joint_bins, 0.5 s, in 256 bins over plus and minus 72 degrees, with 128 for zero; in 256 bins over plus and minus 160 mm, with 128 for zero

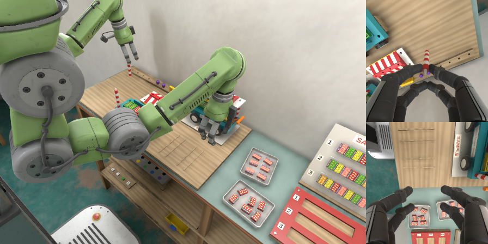R joints 18 -18 82 53 109 161 90, 465 -321 170, 0 0 -100, 100 2 0, 51, tips 18 -33 147, 18 34 147, -18 33 147, -18 -33 147. L joints 5 -7 78 47 58 -136 -69, 567 209 193, 19 -9 -98, 48 88 1, 6, tips 18 8 147, 18 -14 146, -18 -4 146, -18 6 146. Torso joints 750. Base. Camera -24 -585 732, 56 46 -69, 66 -75 4

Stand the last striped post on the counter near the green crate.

128 128 128 128 128 128 128 102 128 128 128 128 128 128 128 128 128 128 128 128 105 88 151 149 126 125 152 0 128 128 128 128 128 128 128 128 128 128 128 128 128 128 128 128
